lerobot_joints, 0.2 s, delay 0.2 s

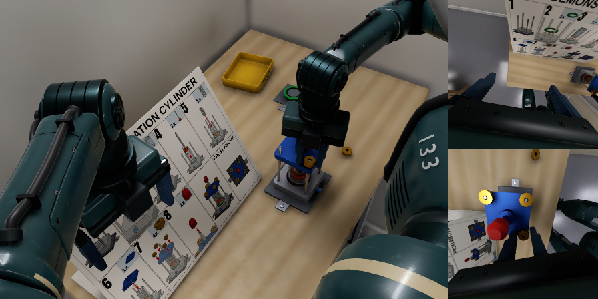R joints 70 37 -83 127 74 -95 157, 327 -98 149, 1 0 -100, -93 -37 -1, 28. L joints -32 128 40 117 119 -77 47, 385 262 316, 0 0 -100, 0 -100 0, 110. Torso joints 493. Base. Camera 88 381 794, 46 -47 -76, -76 -64 -6
{"right_j1.pos": 70.4, "right_j2.pos": 36.5, "right_j3.pos": -82.6, "right_j4.pos": 126.5, "right_j5.pos": 74.3, "right_j6.pos": -95.4, "right_j7.pos": 156.6, "right_grip.pos": 25, "left_j1.pos": -31.8, "left_j2.pos": 128.2, "left_j3.pos": 39.6, "left_j4.pos": 117.2, "left_j5.pos": 119.2, "left_j6.pos": -77.1, "left_j7.pos": 46.7, "left_grip.pos": 100, "t1.pos": 493.3, "forward.pos": 0.0, "left.pos": 0.0, "turn_left.pos": 0.0}

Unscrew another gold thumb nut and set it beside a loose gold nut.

{"right_j1.pos": 70.1, "right_j2.pos": 36.4, "right_j3.pos": -82.3, "right_j4.pos": 126.4, "right_j5.pos": 74.1, "right_j6.pos": -95.7, "right_j7.pos": 162.5, "right_grip.pos": 25, "left_j1.pos": -31.9, "left_j2.pos": 128.2, "left_j3.pos": 39.6, "left_j4.pos": 117.2, "left_j5.pos": 119.2, "left_j6.pos": -77.0, "left_j7.pos": 46.7, "left_grip.pos": 100, "t1.pos": 493.5, "forward.pos": 0.0, "left.pos": 0.0, "turn_left.pos": 0.0}
